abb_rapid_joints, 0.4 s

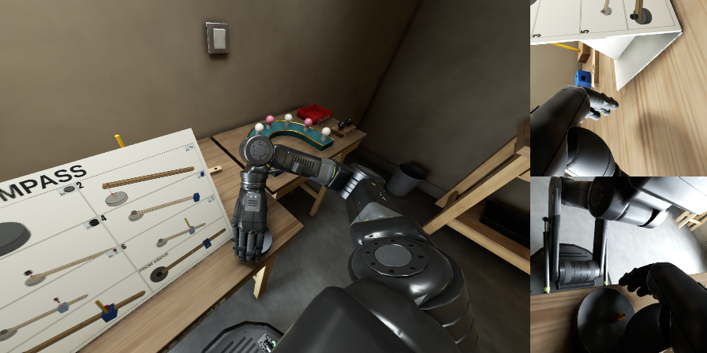R joints 55 59 -43 123 115 -102 -74, 290 -217 35, -1 -1 -100, -74 67 0, 96, tips 15 -13 122, 21 105 124, 4 107 125, -13 107 122, -28 104 102. L joints -7 60 33 126 86 -73 -55, 403 370 65, 46 16 -87, -40 92 -4, 96, tips 15 12 123, 21 -106 124, 4 -106 125, -13 -107 122, -28 -104 102. Torso joints 200. Base. Head -41 38. Camera 126 -56 469, 51 -52 -69, -65 -76 9
T_ROB_R: MoveAbsJ [54.9,58.6,-42.7,123.4,114.6,-101.8,-74.0], vmax, fine, tool0;
T_ROB_R: g_MoveTo 96.0;
T_ROB_R: Set_thumb [14.6,-12.6,122.4];
T_ROB_R: Set_index [21.2,105.4,124.1];
T_ROB_R: Set_middle [3.6,106.5,125.0];
T_ROB_R: Set_ring [-13.0,107.0,122.0];
T_ROB_R: Set_little [-27.8,104.1,102.4];
T_ROB_L: MoveAbsJ [-7.0,59.6,33.1,126.5,85.5,-72.6,-55.2], vmax, fine, tool0;
T_ROB_L: g_MoveTo 96.0;
T_ROB_L: Set_thumb [15.0,12.0,123.1];
T_ROB_L: Set_index [21.1,-105.7,124.2];
T_ROB_L: Set_middle [4.0,-106.2,125.3];
T_ROB_L: Set_ring [-12.6,-106.9,121.5];
T_ROB_L: Set_little [-28.1,-104.4,102.2];
Set_torso [200.0];
Set_base [0.0,0.0,0.0];
Set_head [-40.9,37.8];

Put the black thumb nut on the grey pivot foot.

T_ROB_R: MoveAbsJ [58.1,58.2,-41.2,123.6,118.3,-103.8,-70.9], vmax, fine, tool0;
T_ROB_R: Set_thumb [14.7,-12.6,123.4];
T_ROB_R: Set_index [21.2,106.3,124.0];
T_ROB_R: Set_middle [3.7,106.7,124.7];
T_ROB_R: Set_ring [-13.0,106.9,122.1];
T_ROB_R: Set_little [-27.9,103.7,102.7];
T_ROB_L: Set_thumb [15.0,11.9,123.1];
Set_base [-0.1,0.2,0.0];
